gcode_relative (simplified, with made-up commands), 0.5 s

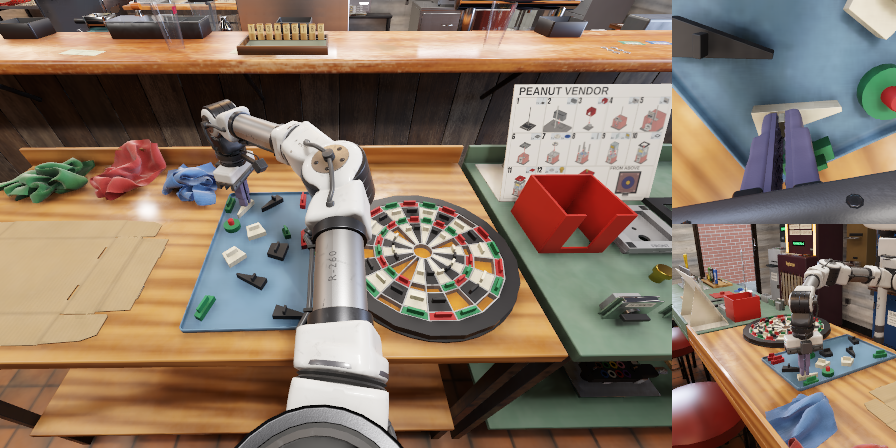R 883 144 32, 0 0 -100, -91 41 0, 5. Base. Camera 251 -12 525, 71 -10 -69, -14 -99 0

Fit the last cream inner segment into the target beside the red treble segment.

G91 G1 X-1.3 Y-1.8 Z23.9 A0.0 B0.0 C1.0 S0.0
